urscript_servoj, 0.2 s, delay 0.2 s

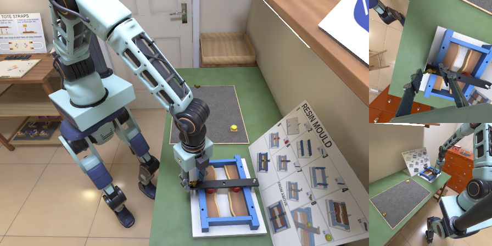R joints 7 41 14 99 -15 41 30, 546 31 111, 2 -1 -100, 25 97 0, 52. Torso joints 405. Base. Camera 765 -234 709, -49 52 -70, 76 65 -4
servoj([0.1202, 0.7140, 0.2443, 1.7313, -0.2571, 0.7093, 0.5152])
rq_move(158)
set_torso([0.405])
set_base([0.000, 0.000, 0.0000])

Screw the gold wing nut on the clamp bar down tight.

servoj([0.2896, 0.7575, 0.4702, 1.7284, -0.4695, 0.7550, -0.2116])
rq_move(232)
